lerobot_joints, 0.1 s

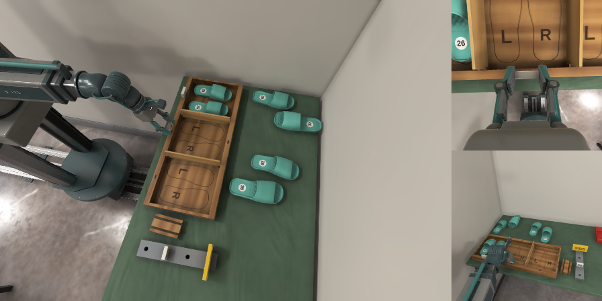R joints -6 89 10 18 -4 -58 8, 653 50 78, 52 -1 -85, -1 -100 0, 39. Torso joints 588. Base. Camera 952 -342 810, -8 41 -91, 98 19 0
{"j1.pos": -6.1, "j2.pos": 89.3, "j3.pos": 9.6, "j4.pos": 18.1, "j5.pos": -4.2, "j6.pos": -58.2, "j7.pos": 8.2, "grip.pos": 40, "t1.pos": 588.1, "forward.pos": 0.0, "left.pos": 0.0, "turn_left.pos": 0.0}

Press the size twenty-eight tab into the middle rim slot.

{"j1.pos": -6.2, "j2.pos": 88.6, "j3.pos": 8.9, "j4.pos": 17.3, "j5.pos": -4.5, "j6.pos": -57.0, "j7.pos": 8.4, "grip.pos": 30, "t1.pos": 588.0, "forward.pos": -0.1, "left.pos": 0.0, "turn_left.pos": 0.0}
